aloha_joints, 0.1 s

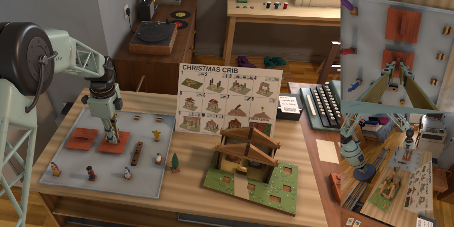R joints -6 47 83 0 50 95, 922 94 48, 0 0 -100, 100 1 0, 13. Torso joints 17. Base. Camera 185 -286 888, 73 13 -67, 16 -99 -2
[-0.104, 0.823, 1.446, 0.004, 0.872, 1.667, 0.07, 0.017, 0.000, 0.000, 0.000]

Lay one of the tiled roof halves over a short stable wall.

[-0.104, 0.808, 1.436, 0.004, 0.897, 1.667, 0.00, 0.017, 0.000, 0.000, 0.000]
